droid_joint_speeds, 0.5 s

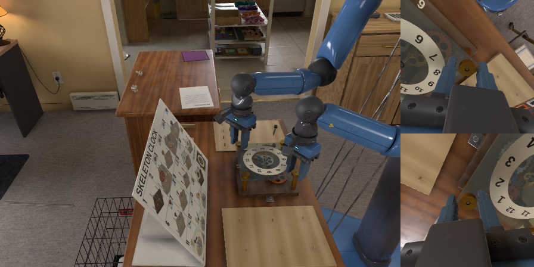R joints -24 18 84 0 -101 162, 506 -29 92, 0 0 -100, -66 75 1, 35. L joints -18 -11 118 0 -107 -127, 350 128 92, 0 0 -100, -57 82 0, 35. Torso joints 759. Base. Camera 644 834 752, 0 -81 -58, -100 2 -2

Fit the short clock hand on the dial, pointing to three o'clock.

[0.00, -0.01, 0.19, -0.02, -0.18, -0.34, 0.63, 0.07, 0.01, 0.11, 0.00, -0.12, 0.10, 0.63, 0.000, 0.000, 0.000, 0.000]
